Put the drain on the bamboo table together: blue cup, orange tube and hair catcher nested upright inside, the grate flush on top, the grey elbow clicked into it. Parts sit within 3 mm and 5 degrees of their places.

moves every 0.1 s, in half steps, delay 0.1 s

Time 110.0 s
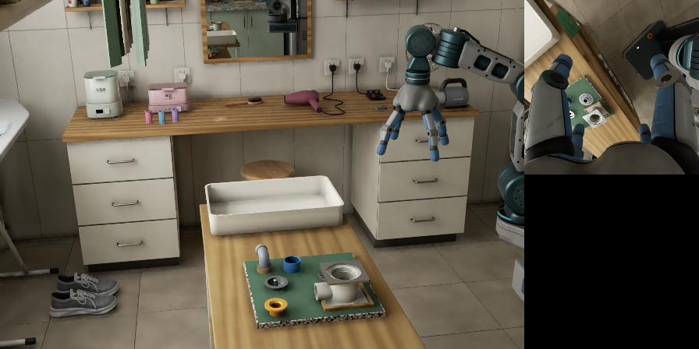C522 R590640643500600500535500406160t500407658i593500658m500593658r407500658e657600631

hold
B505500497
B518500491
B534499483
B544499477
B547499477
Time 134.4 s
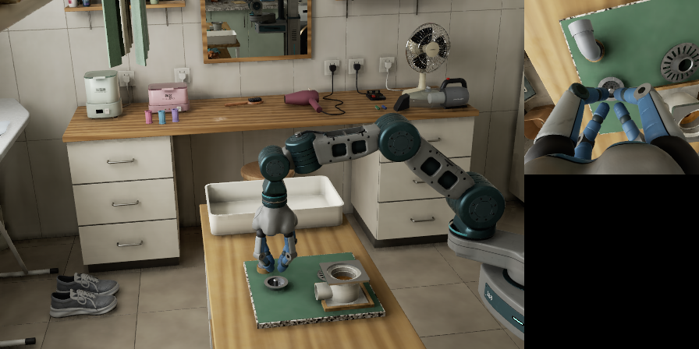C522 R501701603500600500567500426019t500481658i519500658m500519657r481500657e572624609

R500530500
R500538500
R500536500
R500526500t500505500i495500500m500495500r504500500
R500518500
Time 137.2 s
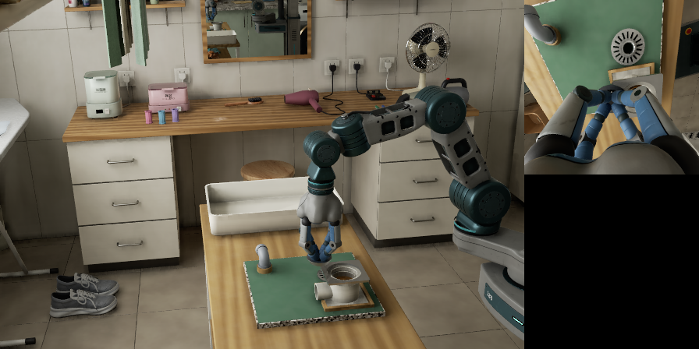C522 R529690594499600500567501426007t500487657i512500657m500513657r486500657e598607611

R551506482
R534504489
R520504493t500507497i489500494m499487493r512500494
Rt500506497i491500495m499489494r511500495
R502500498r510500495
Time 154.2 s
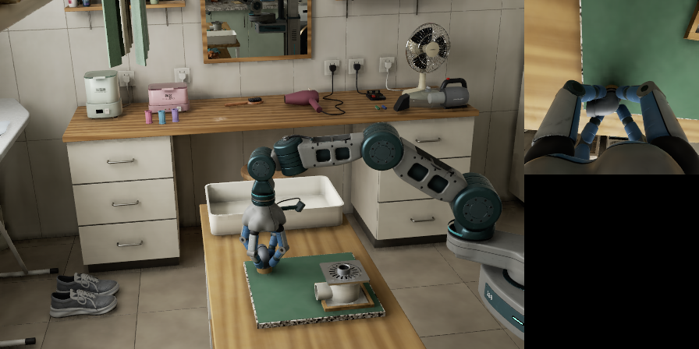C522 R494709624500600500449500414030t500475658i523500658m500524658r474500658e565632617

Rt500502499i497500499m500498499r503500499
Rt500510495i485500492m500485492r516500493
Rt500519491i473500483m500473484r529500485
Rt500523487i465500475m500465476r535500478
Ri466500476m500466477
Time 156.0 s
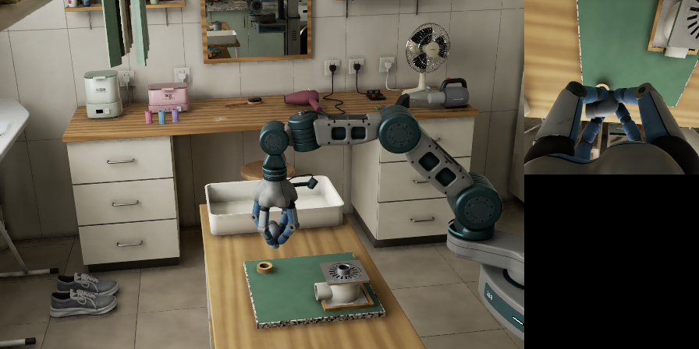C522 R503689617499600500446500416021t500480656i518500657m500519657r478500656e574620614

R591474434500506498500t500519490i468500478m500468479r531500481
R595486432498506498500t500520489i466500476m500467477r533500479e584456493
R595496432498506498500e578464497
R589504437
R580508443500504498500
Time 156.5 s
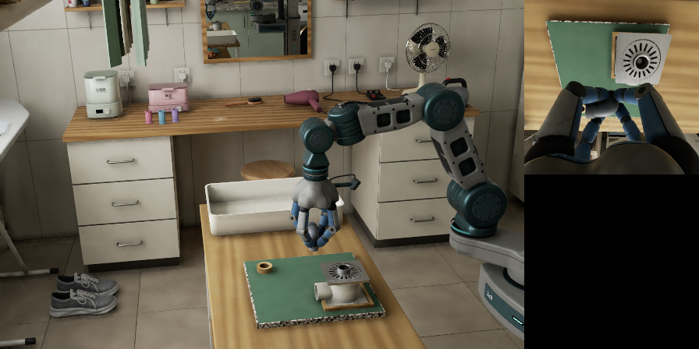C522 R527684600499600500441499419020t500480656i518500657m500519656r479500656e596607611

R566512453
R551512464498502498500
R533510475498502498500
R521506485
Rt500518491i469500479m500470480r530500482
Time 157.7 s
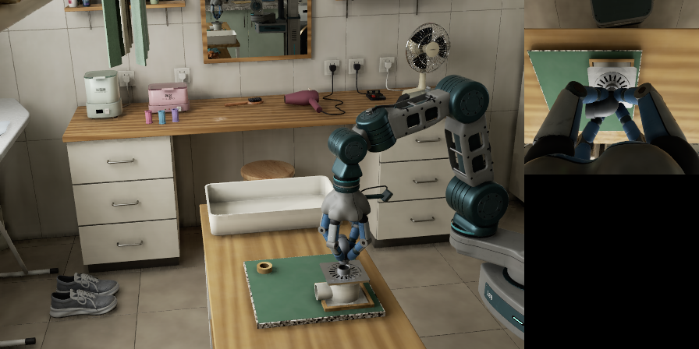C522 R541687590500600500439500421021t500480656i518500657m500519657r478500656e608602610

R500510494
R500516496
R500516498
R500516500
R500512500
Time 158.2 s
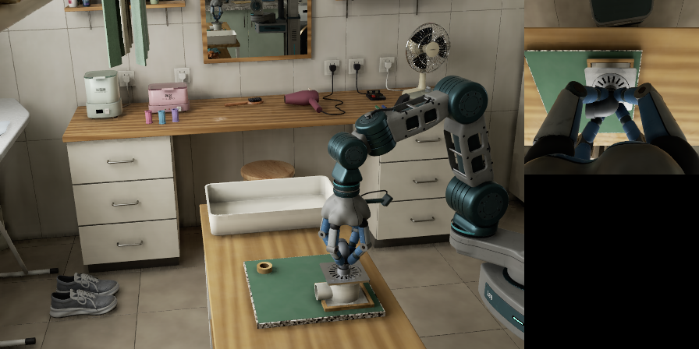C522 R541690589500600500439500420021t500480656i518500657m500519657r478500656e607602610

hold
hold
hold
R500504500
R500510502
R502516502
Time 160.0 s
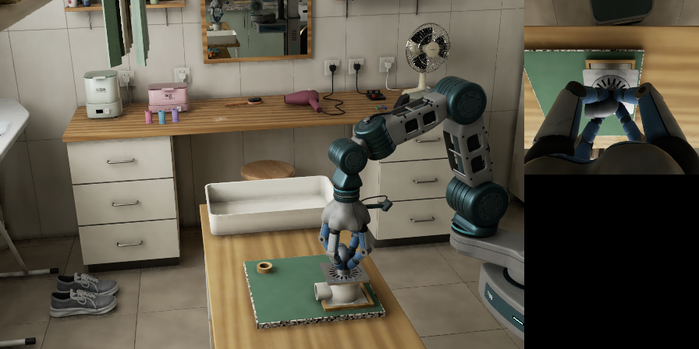C522 R541693589500600499439499420020t500480655i518500656m500519656r479500656e606603610

R500492502t500519490i470500481m500470481r530500482
Rt500514493i476500486m500476486r523500487
Rt500517492i473500484m500473484r527500485
Rt500515493i476500486m500476487r524500487
hold
hold
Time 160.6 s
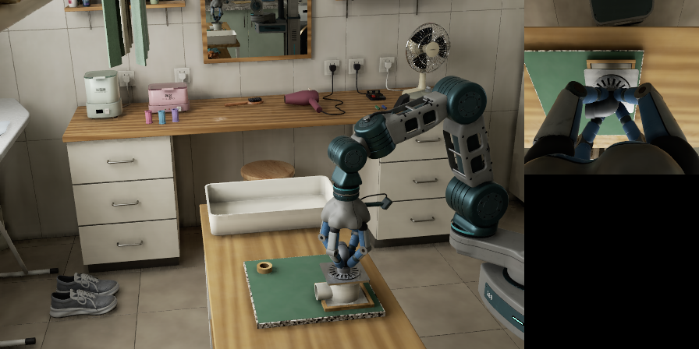C522 R541692589500600500439500421021t500480656i518500656m500519656r478500656e606602610

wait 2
R502502500
R500506500
R500508500
R500510500t500516492i474500484m500474485r525500486
Rt500518490i471500481m500471482r528500483
Rt500512494i480500489m500480489r520500490
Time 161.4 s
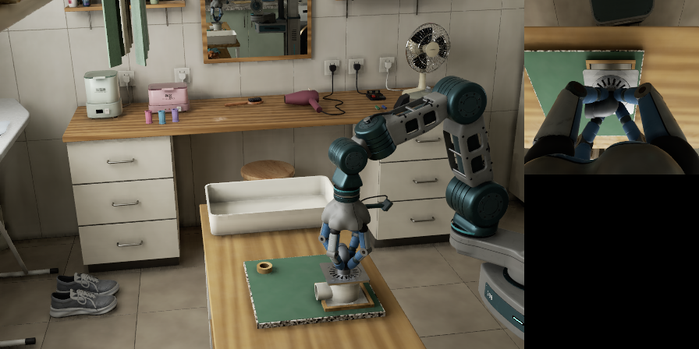C522 R541693589500600500439500420020t500480656i518500656m500519656r478500656e606602610

Rt500504498i493500497m500493497r507500497
Rt500499500i501500500m500501500r499500500
Rt500497500i503500500m500503500r497500500
Rt500495500i505500500m500505500r495500500
Rt500482501i521500500m500519500r483500500
Rt500484501i524500500m500519500r480500500
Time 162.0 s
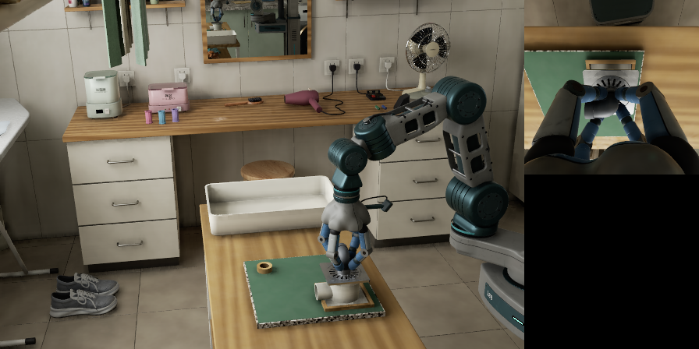C522 R541693589500600500439500421027t500476656i521500657m500522657r475500657e606603610

Rt500490501i515500501m500513501r489500501
Ri504500500
Rr501500500
R500498500
R500488500i499500500r501500500
R500476500t500493500i506500500m500506500r494500500
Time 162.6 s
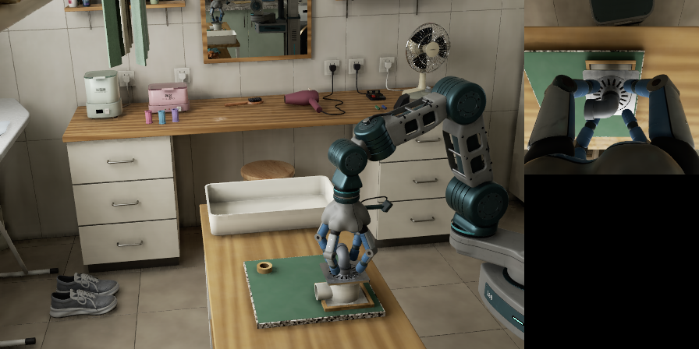C522 R541693589500600500439500420060t500461657i540500657m500540658r460500657e606603609

R500456500t500482500i518500500m500518500r482500500
R500436500t500476500i524500500m500523500r476500500
R500418500
R500412500i510500500
R500420500
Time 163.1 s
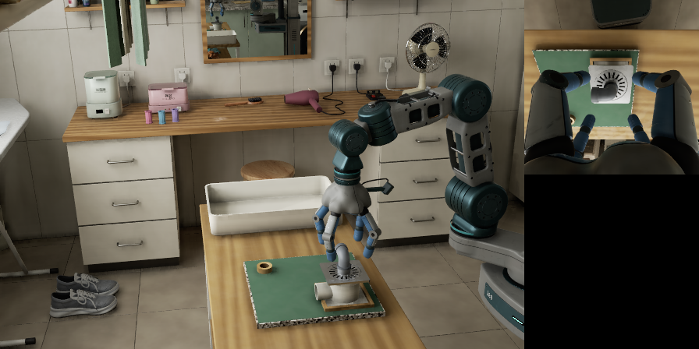C522 R541680589499600500439499420104t500438658i561500657m500560658r439500658e610601610

R500436500
R500456500
R500474500
Rm500501500
R498498500
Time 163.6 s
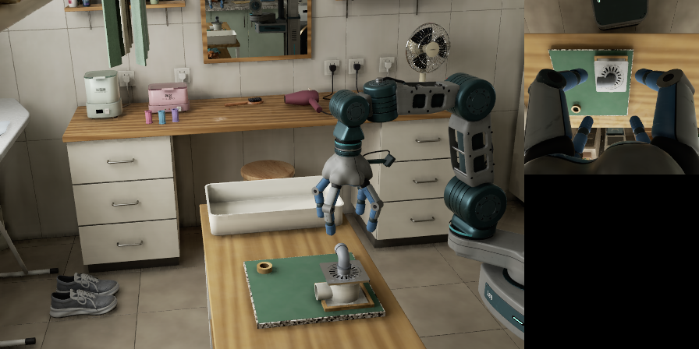C522 R542665589500600500439500420109t500435657i564500657m500564658r436500657e611601610

R500500500
hold
hold
hold
hold
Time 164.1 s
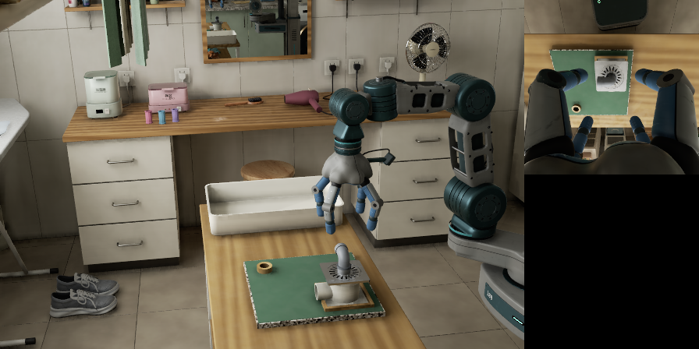C522 R542665589500600500439500420110t500435657i564500657m500564658r436500657e611601609

hold
hold
hold
hold
hold
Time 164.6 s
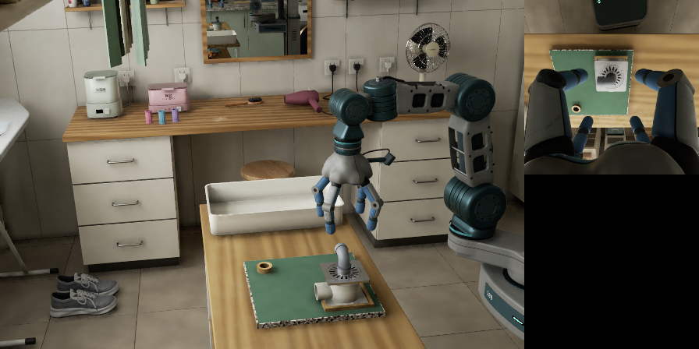C522 R542665589500600500439500420110t500435657i564500657m500564658r436500657e611601609

done
